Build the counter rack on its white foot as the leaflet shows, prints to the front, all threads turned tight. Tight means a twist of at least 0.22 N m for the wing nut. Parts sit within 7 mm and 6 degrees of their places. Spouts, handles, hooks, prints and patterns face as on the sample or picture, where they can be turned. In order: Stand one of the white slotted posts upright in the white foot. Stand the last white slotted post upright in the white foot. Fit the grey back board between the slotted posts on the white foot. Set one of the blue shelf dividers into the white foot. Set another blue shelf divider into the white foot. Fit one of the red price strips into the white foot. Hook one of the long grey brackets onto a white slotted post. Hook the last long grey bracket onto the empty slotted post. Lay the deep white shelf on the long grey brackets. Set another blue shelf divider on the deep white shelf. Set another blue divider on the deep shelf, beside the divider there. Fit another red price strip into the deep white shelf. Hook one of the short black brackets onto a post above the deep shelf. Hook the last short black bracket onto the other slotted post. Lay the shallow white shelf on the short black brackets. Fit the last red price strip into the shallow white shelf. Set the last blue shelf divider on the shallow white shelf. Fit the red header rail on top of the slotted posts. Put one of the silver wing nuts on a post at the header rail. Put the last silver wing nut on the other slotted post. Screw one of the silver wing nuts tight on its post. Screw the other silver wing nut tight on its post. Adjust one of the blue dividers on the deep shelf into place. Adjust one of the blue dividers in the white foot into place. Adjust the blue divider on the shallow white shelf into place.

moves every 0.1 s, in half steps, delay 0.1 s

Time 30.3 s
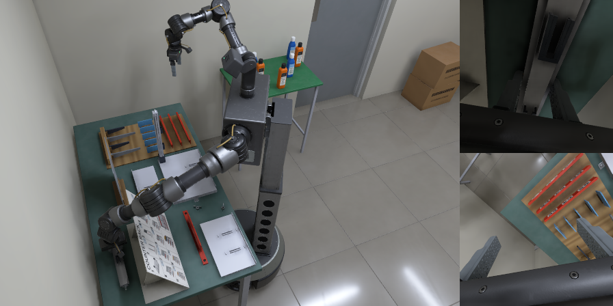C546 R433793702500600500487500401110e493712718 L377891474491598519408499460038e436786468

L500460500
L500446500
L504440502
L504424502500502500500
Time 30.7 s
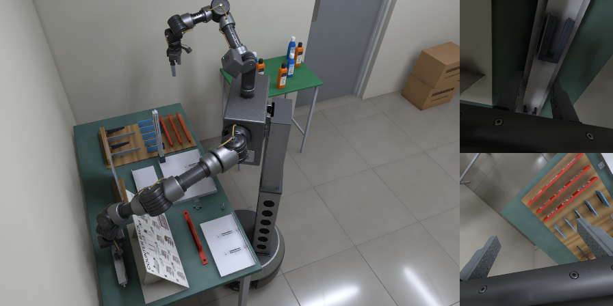C546 R433793702500600500487500401110e493712718 L377884474491598519408499460038e437782465

L502406503501506502500e517432474
L504388502500508503500
L508378504497510502500
L511376507497514502500e526438472
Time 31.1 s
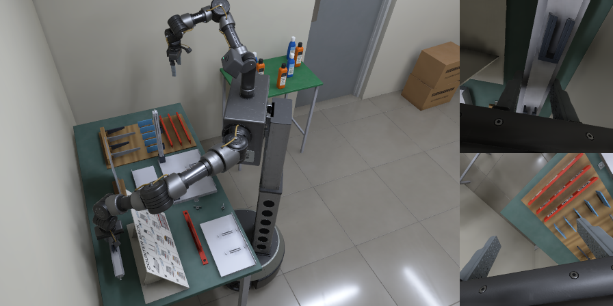C546 R433793702500600500487500401110e493712718 L378865474490598519407498464038e440770460

L513374510498518504500e529440475
L517376512497524505500
L519378515495528506500
L523382520493534508500
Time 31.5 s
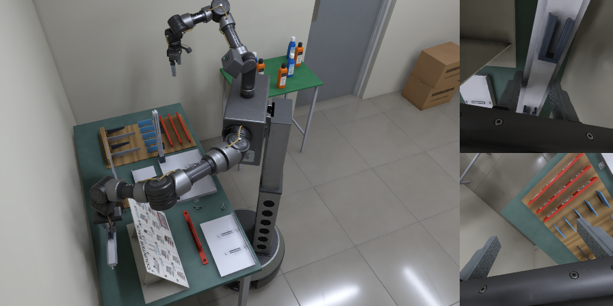C546 R433793702500600500487500401110e493712718 L381841476489598518403494477038e446757454

L527388525493538511500e531438488
L531400527493540511500e531440491
L532412528492540509500
L531426529492540509500
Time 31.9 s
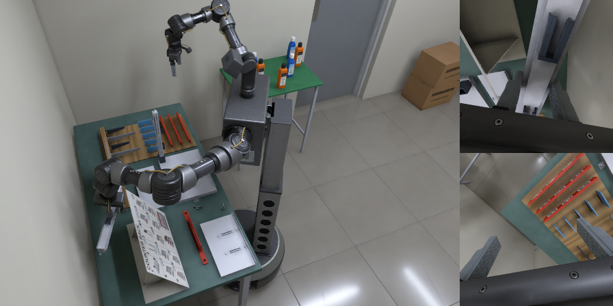C546 R433793702500600500487500401110e493712718 L386820481487598516401487503038e453745452

L530438532492540509500
L530446535492540509500
L530452538490542510500
L529460543490542510500
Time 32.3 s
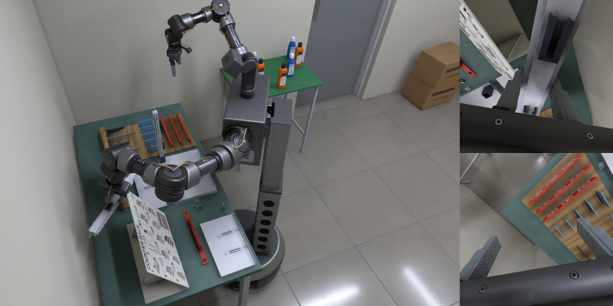C546 R433793702500600500487500401110e493712718 L392808487485598514407481531038e457739450

L529468551490540510500e508470507
L530476558491540507500e503466513
L530484561491540507500e497472515
L527494567491540507500e489480519
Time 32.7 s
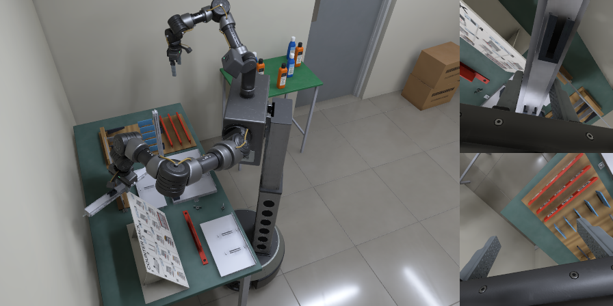C546 R433793702500600500487500401110e493712718 L398803497483598512421479557038e458733452

L525500574490540510500e483482524
L525506577490540510500e476482531
L526508582489540509500e471480538
L525512584489540509500e466480547
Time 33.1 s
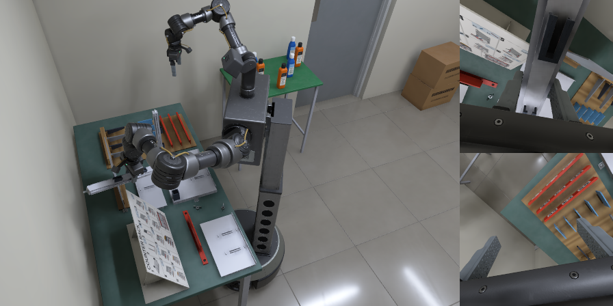C546 R433793702500600500487500401110e493712718 L403804512479597510441479578038e455730456

L525514587489540509500e461480554
L522514590489540509500e458478563
L522514590489540509500e457478572
L522514590488538507500e456478577
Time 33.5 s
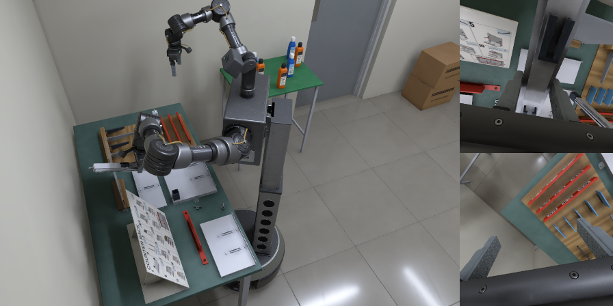C546 R433793702500600500487500401110e493712718 L407807529476597508466484593038e447725467

L523512591488538507500e456478587
L523510591488540507500e460478592
L525510594488540507500e464480600
L527506596488540507500e471480609
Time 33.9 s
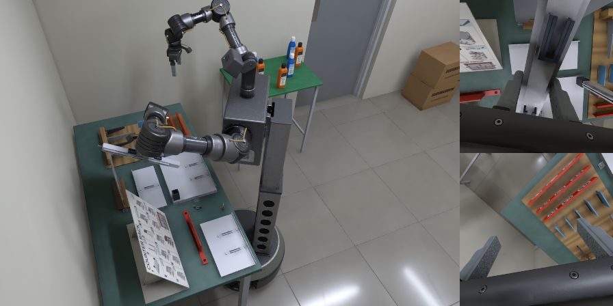C546 R433793702500600500487500401110e493712718 L411810547473596506494492599038e438721484

L527504596488538507500e479480613
L526494599488538507500
L528486595487536505500
L527482580489528506500
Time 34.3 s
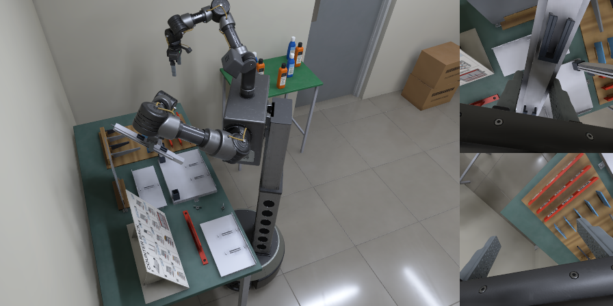C546 R433794702500600500487500401110e493712718 L416810567471596505520501598038e433717506

L520482558494520505500
L512486529497510502500
hold
L500496497
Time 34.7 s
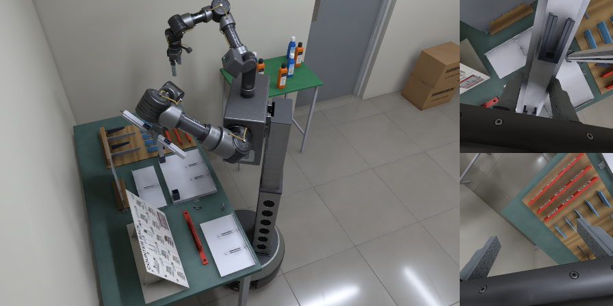C546 R433794703500600500487500401110e493712718 L420808577469595504532507594038e434714520

hold
hold
B502500503
B509500513
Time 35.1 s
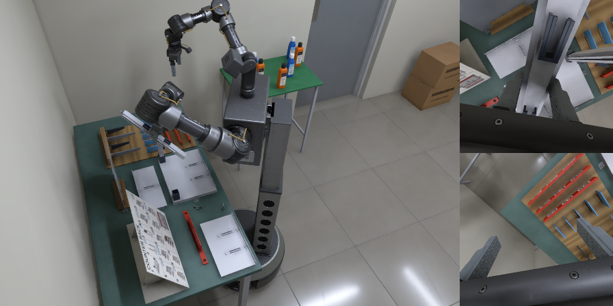C546 R432793702500600500487500401110e492712718 L420808577469595504532506595038e434714520

B518500528
R491502495 B526501543
L487504493 B533502556
B540502564
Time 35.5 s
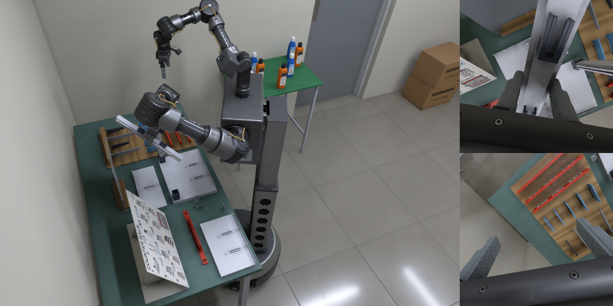C546 R414793693500600500496500400110e476712715 L413807567469595501523507597038e432714514

R495498494 L497500492 B544503568
B545503571
R503498498 B545503571
B543503566
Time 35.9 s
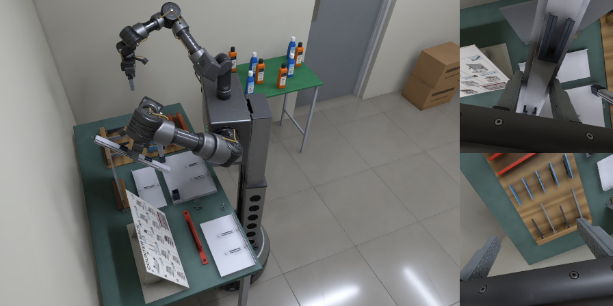C546 R373794664500600500518500402110e431712699 L399808540470595494502506600038e431714493

B539503562
R503498500 B533502552
B526501539
R508496507 L506494505 B517501525
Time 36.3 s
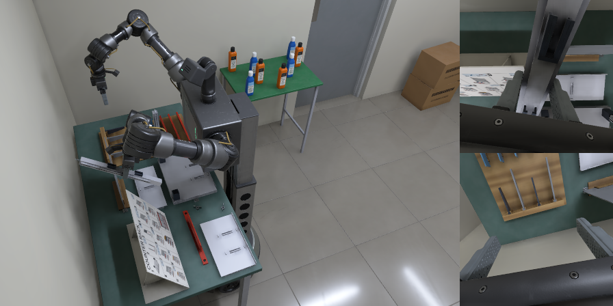C546 R345794633501600501535500406110e394712678 L393808517471595489484506598038e433714476

B508501513
R510496513 L506494511 B499500509
B489500517
R506498501 L507496502 B481500532
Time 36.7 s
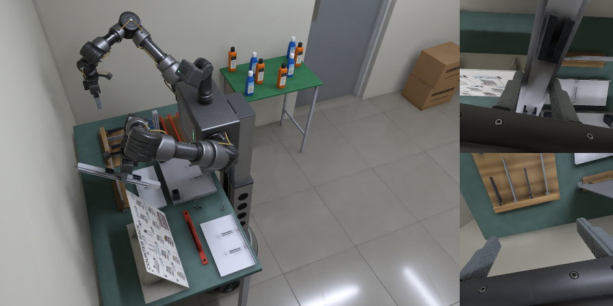C546 R341794627500600500539500408110e385712671 L393808513472595488480506598038e434714471

B474499548
B468499560
R507496492 L508496494 B462498568
B460498572
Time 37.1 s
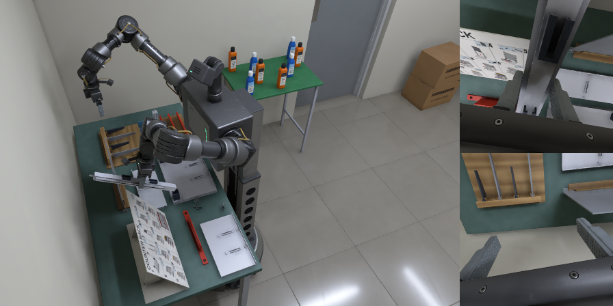C546 R347794610500600500552500414110e384712661 L415808504474595484466506594038e458714469

L504494505 B459497574
B460497572
B461498568
B466498559
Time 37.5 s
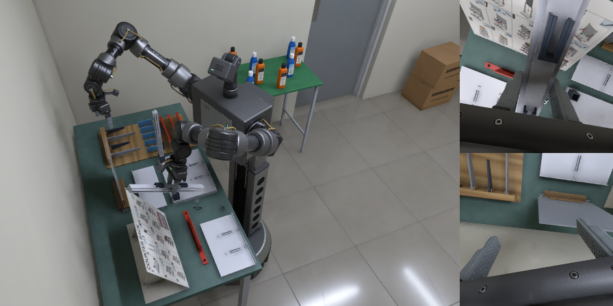C546 R361793583500600500571500430110e385712640 L454808497478595478444506582038e507714475

L498498501 B473499548
B480499536
R494502502 B488499521
L493500501 B494500506
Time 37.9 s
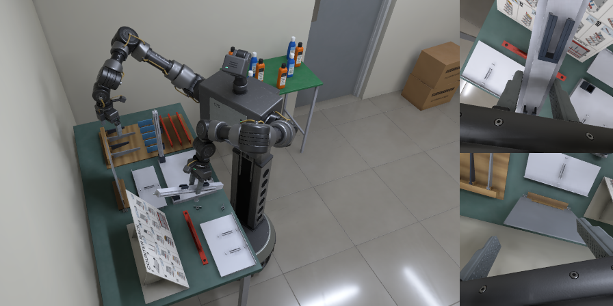C546 R371793572500600500579500438110e387712631 L472807498481595475435506575038e528714481

R494504502 L493500501 B489500488
B475500472
R503498513 L500494510 B460501459
B450502449
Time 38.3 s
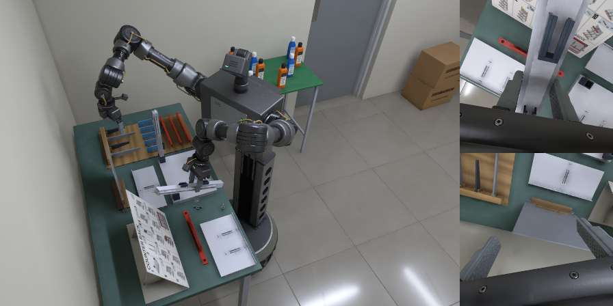C546 R371795583501600501576500434110e391712640 L469809504481596478438506579038e526714486

R518490526 B445503445
L516488520497502502500 B447502448
B453502455
L496504482 B463501464
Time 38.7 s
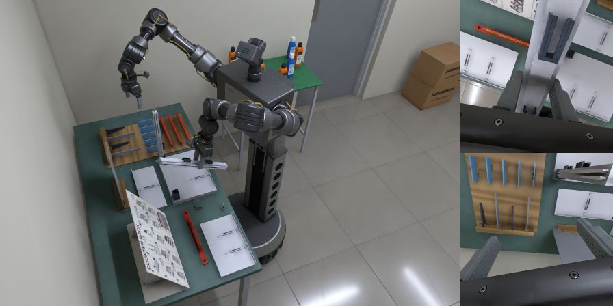C546 R389793631500600499564499423110e414712680 L473806536476595479452507588038e523713504

B478500479
R483508478
R489506489 L493504491
hold
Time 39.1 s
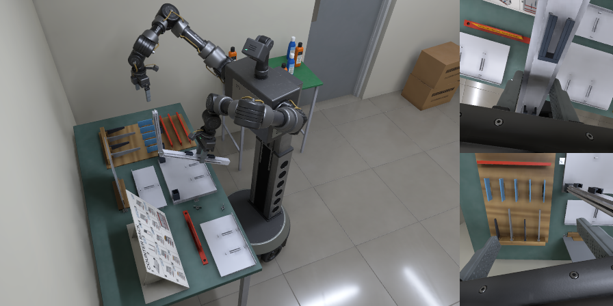C546 R395793641500600500560500420110e427712695 L473808542475595482457506590038e523714512

hold
hold
hold
hold
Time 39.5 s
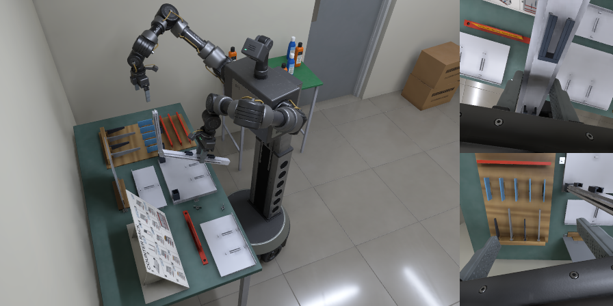C546 R395793642500600500560500420110e427712694 L473807543475595481457506590038e523714512

hold
hold
hold
hold
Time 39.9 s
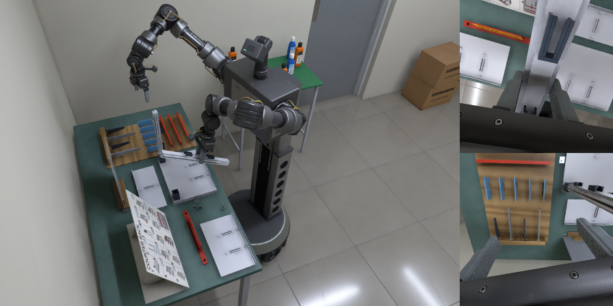C546 R394794641500600500560500420110e427712694 L473808542475595482457506590038e523714512

R496502501494496505500 L495500504501506507500
R484506500487494513500 L484506505503512513500
R473510508480490520500 L469512509504518522500
R469512522476486524460 L459514512505520526500
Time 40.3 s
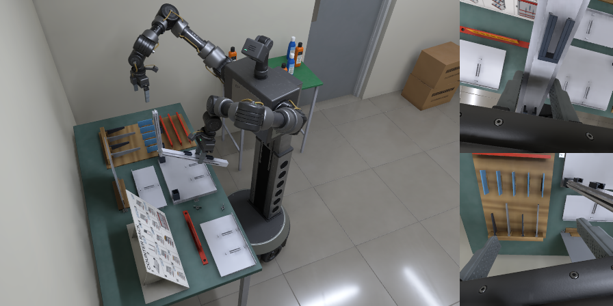C546 R393794641495600495562499422110e427713697 L471809543469594484462503592038e523715510

R468514540474484528460 L454516513505520532500
R468514553473484531460 L453514514503518536500
R468516563475486532460 L451514515501516537500
R467518569476488534460 L449514512500514538500
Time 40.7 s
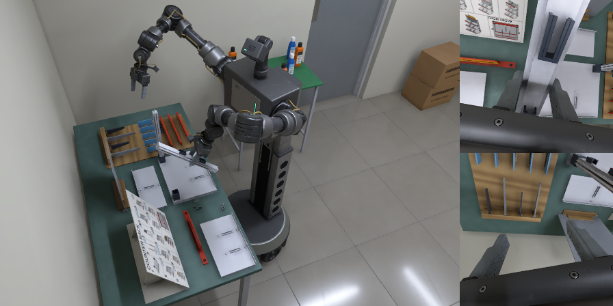C546 R386797649477594476570499429076e429724717 L461812545447584492475494597038e523723504

R464520574479490534460 L448514508500510538500
R462522578480492536470 L450512504499508541500
R462526581482496539500e533734568 L451510503496504541500e490574475
R461530584485500539500e540738535 L453510501494500541500e488576481
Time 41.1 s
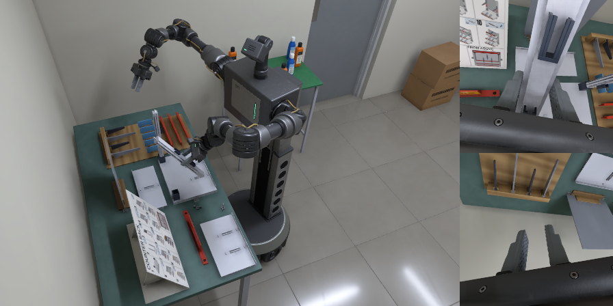C546 R379801664458581460575506434024e436753741 L451815547426567495484489598038e521736498

R459538593488506540500e562706520 L456512502492496539500e483584488
R457544597490512539500e583660519 L460512501491494537500e485592487
R456550600493518536500e597620523 L468514502488488537500e477582503
R456556603496526534500e599600516 L475514504486484534500e463566521
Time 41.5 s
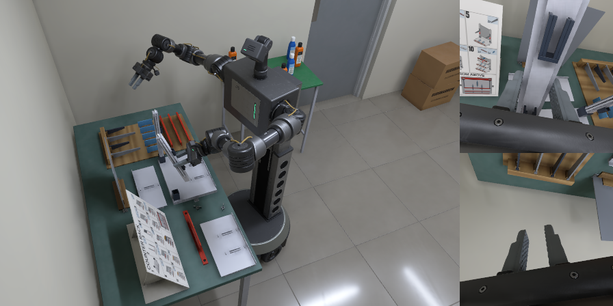C546 R370809681437563455569519430024e447794746 L442818547412546490484491598038e518752495

R452566598501532527500e581590500 L484516505485478529500e468606520
R452578588505538519500e559584484 L488520501484474525500e476632521
R452588565509540505500 L495530497486474518500e481620525
R458586540509538493500 L498536494488478514500e477572536
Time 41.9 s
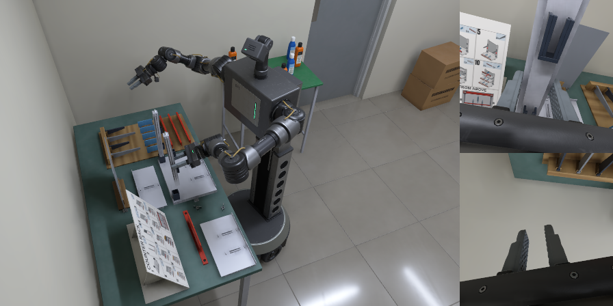C546 R361823699420552471549529418024e463813747 L439822547408526472470497595038e512773499

R464582513510532480500 L502542496493486508500e476534531
R473574488507524469500 L503540500
R478558462503512462500 L501526502
R484544441499502460500
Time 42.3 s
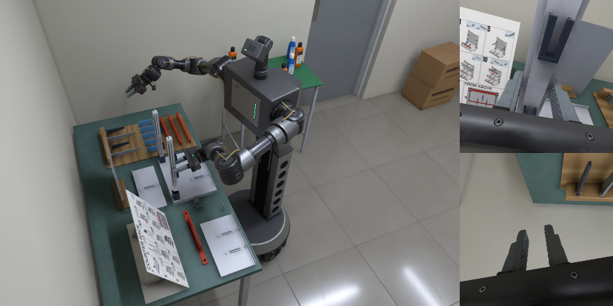C546 R354839700425565489537527411024e457814743 L439830547409520463462499593038e507782505

R492524425496492462500
R498510413493486465500e412442452
R502498402490478467500e420450446
R503486391488474471500e426460438
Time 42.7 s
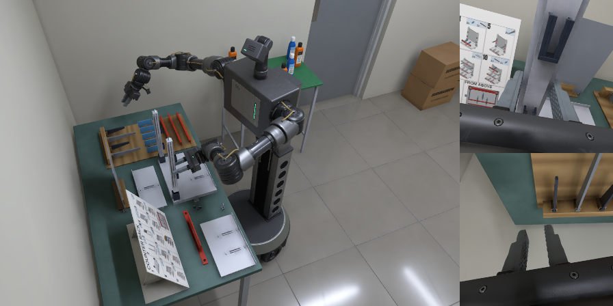C546 R352844684444581483547514413024e438801736 L439830547409521463462499593038e507782506

R506476381486468475500e433468433
R505468377487466480500e437470430
R507462375486466485500e444470432
R510456376486466488500e450468433
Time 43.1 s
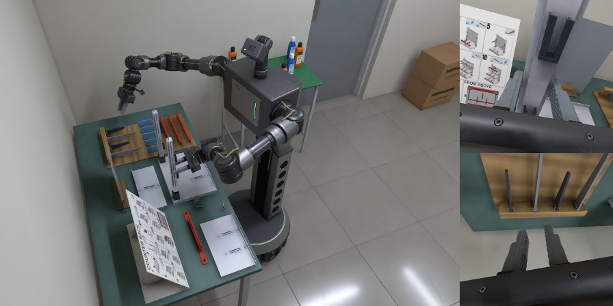C546 R353840661464587466565498424024e424794723 L439830547409521463462499593038e506781506

R510454376485464491500e453462433
R509452379485464494500e458462434
R509452381486466498500e461454437
R510452383487466500500e467456435
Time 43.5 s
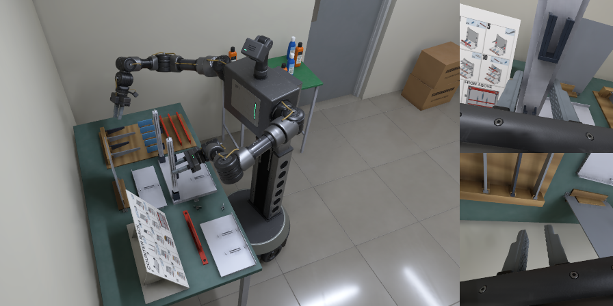C546 R355831637479584451581487443024e415787710 L439830547409521463462499593038e506782506

R510450383487464500500e470450429
R513450383488464501500e470448422
R511450385488464504500e475442423
R511450385488464504500e481446411
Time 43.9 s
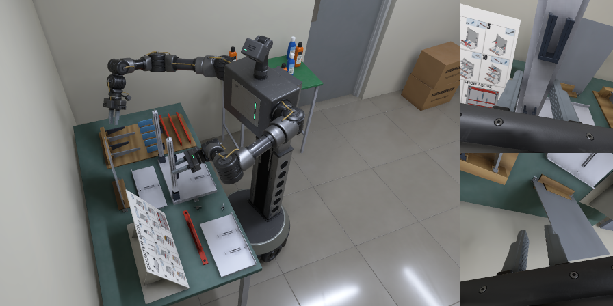C546 R357821613492580441592484465024e408777696 L439830547409521463462499593038e506782506

R511450387489464506500e484446401
R513452386489462509500e492450389
R512456389489460509500e499446372 L500498500
R515460389489460509500e510442357
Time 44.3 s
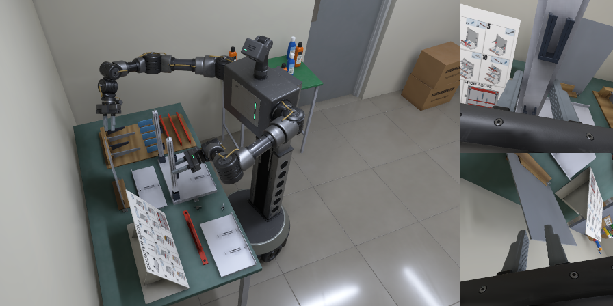C546 R359812591505575434599486492024e405766676 L439830547409521463462499593038e506782506

R514466401492464509500e524440349
R509474411493466511500e538452351
R505480425491468512500e538480374
R506494439493466511500
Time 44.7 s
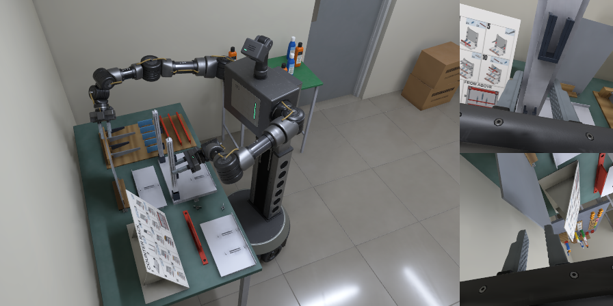C546 R361806571518572432598493518024e409755646 L439830547409521463462499593038e506781506

R508510458496468508500
R507528479499476506500
R503532490498488504500
R500522497498496501500
